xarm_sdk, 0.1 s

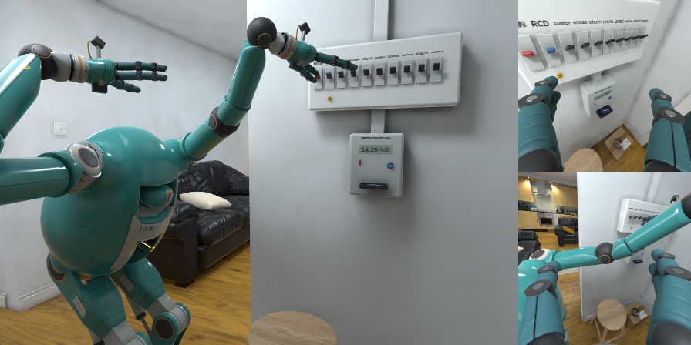R 254 -139 1239, 38 92 -7, 91 -37 17, 126, tips 0 -75 146, 12 74 147, -12 74 147. L 669 124 1272, 55 78 -30, 82 -57 1, 126, tips 0 75 146, 12 -74 147, -12 -74 146. Camera 867 -814 1104, -40 91 -12, 91 41 -1
right.set_servo_cartesian([254.3, -138.6, 1239.0, 112.5, -79.5, 135.2])
right.set_gripper_position(850)
right.move_thumb(0.0, -74.9, 145.6)
right.move_index(11.5, 73.6, 146.7)
right.move_middle(-11.5, 73.7, 146.7)
left.set_servo_cartesian([669.2, 124.3, 1271.6, 178.9, -72.5, 56.1])
left.set_gripper_position(850)
left.move_thumb(0.0, 75.4, 145.5)
left.move_index(11.5, -73.7, 146.8)
left.move_middle(-11.5, -74.0, 146.5)

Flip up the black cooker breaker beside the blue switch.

finish()
